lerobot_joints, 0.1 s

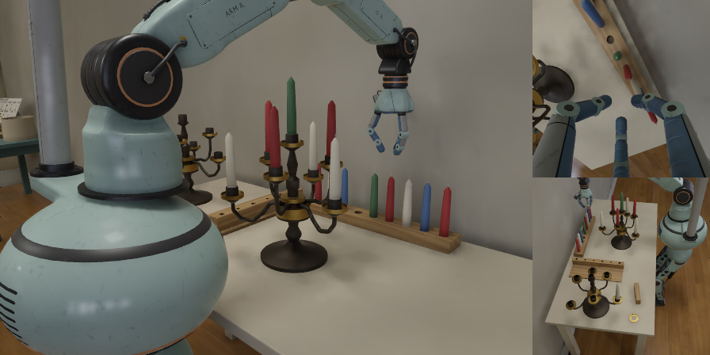R joints 6 51 62 1 62 55, 637 -70 960, -1 0 -100, 48 -88 0, 33, tips 0 -24 146, 22 12 146, -22 13 147. Torso joints 313. Base. Camera -298 -591 1172, 66 70 -26, 72 -69 -3
{"j1.pos": 6.2, "j2.pos": 51.0, "j3.pos": 62.3, "j4.pos": 0.5, "j5.pos": 62.4, "j6.pos": 54.9, "grip.pos": 23, "thumb_x.pos": 0.0, "thumb_y.pos": -24.1, "thumb_z.pos": 146.1, "index_x.pos": 21.6, "index_y.pos": 12.4, "index_z.pos": 146.1, "middle_x.pos": -21.5, "middle_y.pos": 12.5, "middle_z.pos": 146.9, "t1.pos": 313.3, "forward.pos": 0.0, "left.pos": 0.0, "turn_left.pos": 0.0}

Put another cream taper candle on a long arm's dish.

{"j1.pos": 8.5, "j2.pos": 56.6, "j3.pos": 55.9, "j4.pos": 0.3, "j5.pos": 62.6, "j6.pos": 50.7, "grip.pos": 23, "thumb_x.pos": 0.0, "thumb_y.pos": -23.6, "thumb_z.pos": 146.1, "index_x.pos": 22.1, "index_y.pos": 12.5, "index_z.pos": 145.9, "middle_x.pos": -22.5, "middle_y.pos": 12.5, "middle_z.pos": 146.5, "t1.pos": 313.3, "forward.pos": 0.0, "left.pos": 0.2, "turn_left.pos": 0.0}
